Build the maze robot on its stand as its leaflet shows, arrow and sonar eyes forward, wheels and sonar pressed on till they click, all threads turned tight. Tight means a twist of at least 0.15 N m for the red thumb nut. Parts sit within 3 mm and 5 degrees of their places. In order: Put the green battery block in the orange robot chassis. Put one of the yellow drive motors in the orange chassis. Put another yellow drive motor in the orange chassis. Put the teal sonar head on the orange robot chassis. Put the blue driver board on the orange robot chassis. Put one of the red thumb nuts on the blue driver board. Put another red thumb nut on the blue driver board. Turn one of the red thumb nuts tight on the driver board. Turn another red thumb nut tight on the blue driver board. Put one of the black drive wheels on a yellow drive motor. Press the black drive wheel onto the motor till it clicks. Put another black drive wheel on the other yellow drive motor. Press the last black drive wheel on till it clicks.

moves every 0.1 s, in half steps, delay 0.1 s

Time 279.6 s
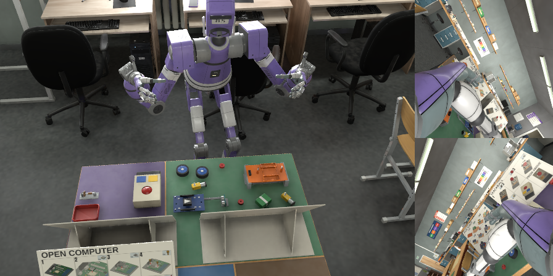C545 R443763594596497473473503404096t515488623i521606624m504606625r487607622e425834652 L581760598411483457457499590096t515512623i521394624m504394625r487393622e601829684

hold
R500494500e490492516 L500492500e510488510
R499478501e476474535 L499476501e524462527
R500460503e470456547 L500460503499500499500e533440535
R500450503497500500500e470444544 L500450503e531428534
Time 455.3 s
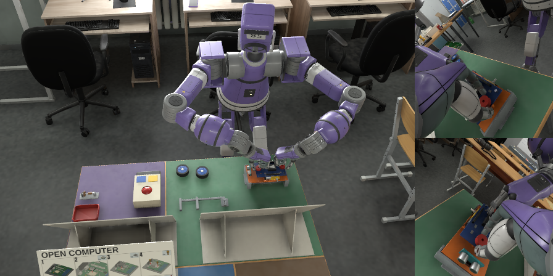C545 R551820530500600500597500526014t515526625i515568625m507543573r490540565e465757552 L577820532500600500594500467016t516473624i516429626m506455563r490457557e648763574

Lm500501504
Ri500498500 Li500501500m500502504r500501504
Lm500501504r500501504
Ri500498499 Lm500501504r500501504
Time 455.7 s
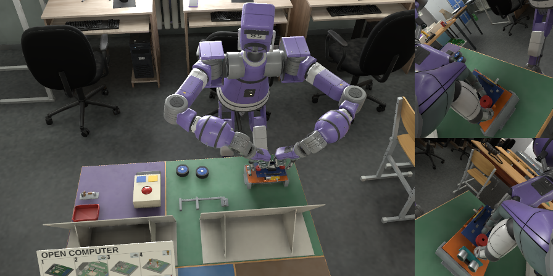C545 R551820530500600500596500529016t515525625i515569626m507543574r490540566e465758552 L577820532500600500595500469015t515474624i516432625m506457569r490459562e648763574

R500500500 Lr500500503
L501502501m500500502
Ri500501500 Lm500499502
Li499500500
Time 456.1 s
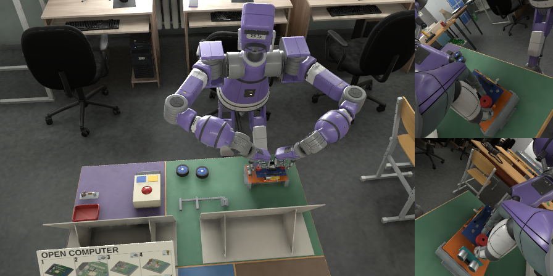C545 R551820530500600500596500529015t515525625i515567625m507543575r490540566e465758552 L577820532500600500595500469015t515474624i516432626m506458572r490460565e648763574

Lm500499502
hold
Rt500503500i500499500 Lt500498500i500504500
Rt500509500i500493500 L499500499t500492500i500506500
R500502500t500504500i500495501 L497500500t500490500i501507500
Rt501512497i501489497m500500498r500500499 Lt500496500i500502499
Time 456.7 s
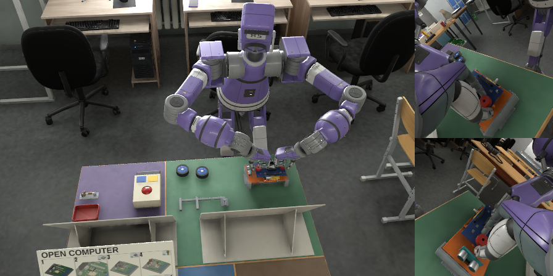C545 R551820530500600500596500529010t515529625i515565625m507543575r490540566e465758552 L577820532500600500595500469010t515470624i515435626m506457574r490460566e648763574

Rt503525490i504476490m500500497r500500497 Lt500494498i501510497
Rt505539480i507464480m500500497 Lt502477491i504526490m500500497r500500498
Rt505540479i508463479m500500497r500500497 Lt505463481i508538480r500500497
Rt505541478i508462478m500500497r500500497 Lt505459478i509541477m500500497
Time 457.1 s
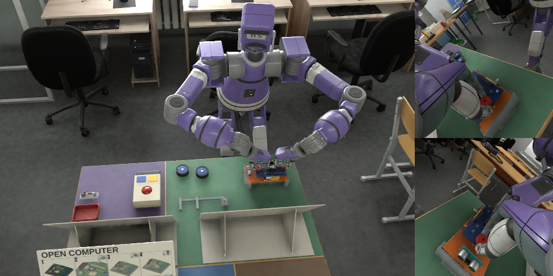C545 R551820530500600500596500529006t516532624i515563625m507543572r490540563e465758552 L577820532500600500595500469007t516469624i515437625m506456573r490460564e648763574

R500500500500504500500t505540479m500500497 L500500500500504500500m500500497r500500497
R500500500500522500500m500500497r500501497e489482506 L500500500500524500500m500500497r500500497
R500500500499540501500m500500497r500501497 L500500500500540500500i509541476m500500497
R500500500499532499500 L499500501500532500500i509542476m500500497r500500497
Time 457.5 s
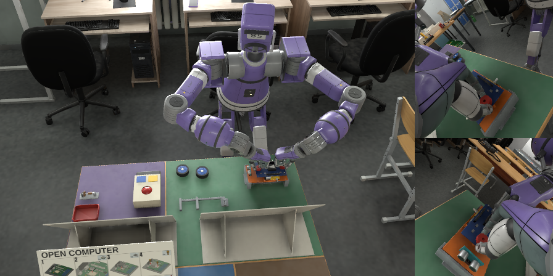C545 R551820530500600500598500519005t514532624i516563625m507544568r490541559e463755553 L577820532500600500591500459006t518467624i515437625m506456569r490460561e645764572

R500500500499514499500m500500497r500501498 L499500501500514500500
Lt500461479m500500497r500499497
hold
R501500499500504500500t510540478m500501498r500501499 L500500503500504500500m500500497
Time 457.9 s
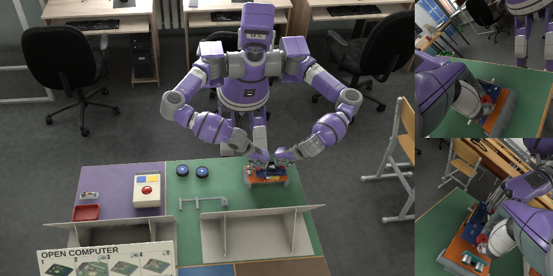C545 R551820530500600500600500508005t512533624i516562625m507544565r490542557e462754554 L577820532500600500587500450006t520467624i515437625m506456566r490459557e644764571

R501500499500528500500 L501500501500520500500t499461479m500499498r500499499
R500500497500548500500 L501500501501536499500
R500500497500538500500 L500500503501528499500e479494482
Rt514540479i507463479e499484501
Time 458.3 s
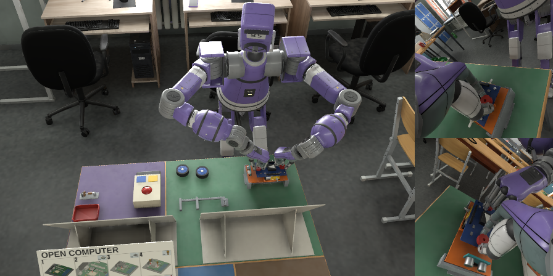C545 R551820530500600500599500487005t509533623i517562625m507545563r490543556e460750555 L577820532500600500578500437006t520467624i515437625m506455563r490458556e640764568

hold
L501500501500502500500
Rt516541478 Lt498461479i509542475m500500499r500499500
hold
